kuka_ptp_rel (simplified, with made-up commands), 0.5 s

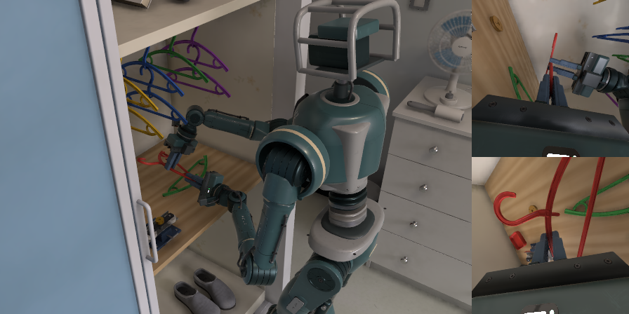R joints 50 -10 -33 60 31 -79 48, 588 92 144, 26 43 -86, -13 -87 -47, 10. L joints 2 19 -43 104 -76 -42 -27, 497 96 133, 100 -5 3, -5 -45 89, 6. Torso joints 459. Base. Camera -388 1065 1084, 48 -68 -55, -82 -57 -1

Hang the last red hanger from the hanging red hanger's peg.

R: PTP_REL {A1 -0.03, A2 -0.02, A3 -0.03, A4 0.01, A5 -0.04, A6 0.05, A7 0.02}
R: GRIP(20.3)
L: GRIP(0.3)
